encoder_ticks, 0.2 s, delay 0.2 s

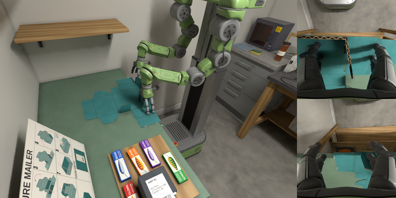R joints 6 -41 52 96 135 121 44, 383 -242 855, 17 -7 -98, 4 100 -7, 122, tips 19 -72 147, 18 66 147, -18 66 147, -18 -66 148. L joints -16 -9 41 74 50 -134 -27, 462 89 835, 1 0 -100, 4 100 0, 126, tips 18 75 146, 18 -74 146, -18 -74 147, -18 75 146. Torso joints 740. Base. Camera 831 803 1550, -37 -68 -64, -89 44 4
2111,1587,2643,3145,3585,3426,2552,122,19,-72,147,18,66,147,-18,66,147,-18,-66,148,1868,1943,2516,2890,2612,525,1745,126,18,75,146,18,-74,146,-18,-74,147,-18,75,146,740,0,0,2048

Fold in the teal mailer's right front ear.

2064,1730,2674,2977,3515,3526,2536,120,19,-68,147,18,68,146,-18,70,146,-18,-68,147,1866,1946,2506,2887,2604,535,1740,126,18,73,147,18,-74,146,-18,-74,147,-18,73,147,739,0,0,2048
